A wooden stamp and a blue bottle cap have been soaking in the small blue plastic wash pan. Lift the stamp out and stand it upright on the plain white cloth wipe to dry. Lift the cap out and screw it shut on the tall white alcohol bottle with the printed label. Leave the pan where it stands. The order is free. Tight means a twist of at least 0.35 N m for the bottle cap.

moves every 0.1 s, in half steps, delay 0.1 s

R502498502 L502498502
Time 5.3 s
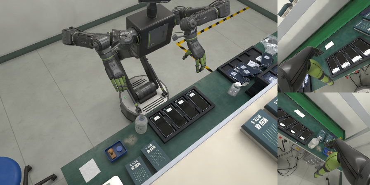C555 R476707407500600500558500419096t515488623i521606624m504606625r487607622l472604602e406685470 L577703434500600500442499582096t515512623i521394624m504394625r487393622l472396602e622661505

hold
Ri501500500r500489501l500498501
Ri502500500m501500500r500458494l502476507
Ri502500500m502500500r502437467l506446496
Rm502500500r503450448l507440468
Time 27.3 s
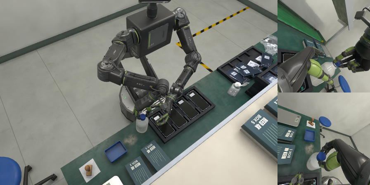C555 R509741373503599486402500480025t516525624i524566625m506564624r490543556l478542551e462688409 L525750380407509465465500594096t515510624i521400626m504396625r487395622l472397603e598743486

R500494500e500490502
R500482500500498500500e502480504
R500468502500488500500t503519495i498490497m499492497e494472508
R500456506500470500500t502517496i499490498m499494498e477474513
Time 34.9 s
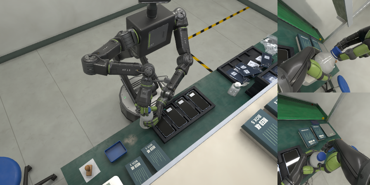C555 R516731378513599495465500406049t514515624i524579625m506579625r490541560l478540555e443685418 L510752375407509465465500594054t515497625i520428625m504427625r487421622l473416609e583742481

Rr500500502l500500502
R500498502500498500500i500499500r500500502l500500503
R502498502500490502500t500501500
R502496502498478502500r500500502 Lt499465498l500501500
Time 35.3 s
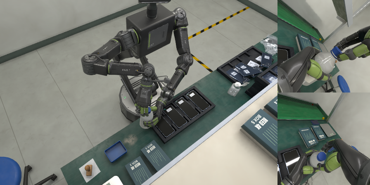C555 R516731377513599496467500406049t515515624i524579626m506579625r490540563l478539558e442685418 L510752375407509465465500594054t515497625i520428625m504427625r487421622l473416609e583742481

R502496504498458504500r500500502l501500501
R500498502498442506500r500500502
R502498502498426506500
R502498502496416506500
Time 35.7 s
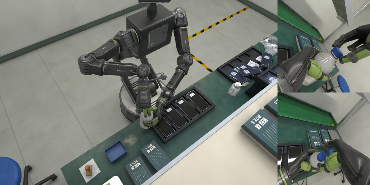C555 R516731377510600499502499400048t515515624i524578626m506579625r490540566l479539559e437689421 L510752375407509465465500594054t514497625i520428625m504427625r487421622l473416609e583742481

R502496502496412508500
R502498502496412508500e477512519
R504498500496420506500
R502496500496432506500
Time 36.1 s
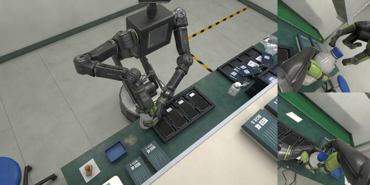C555 R516731377503600501562498422048t515515624i524578626m506579625r490540566l479539559e430693426 L510752375407509465465500594054t514497625i520428625m504427625r487421622l473416609e583742481

R502498502498448504500
R502496502498466502500
R500496502498482502500
hold
